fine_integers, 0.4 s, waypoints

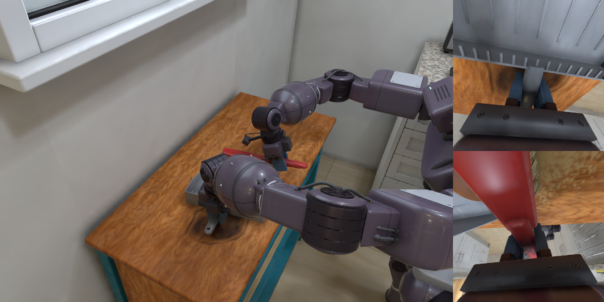R 710 104 62, -37 -6 -93, 17 -99 -1, 22. L 795 366 34, 0 0 -100, -99 -17 0, 22. Camera 468 914 783, 37 -68 -63, -87 -48 0
70987,10390,6179,30492,2656,-5863,2178,79531,36607,3367,-24019,20245,-60,2181

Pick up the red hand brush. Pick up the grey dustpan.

70205,15150,6495,30542,2654,-5735,2,79540,36613,3375,-23945,20187,-36,34
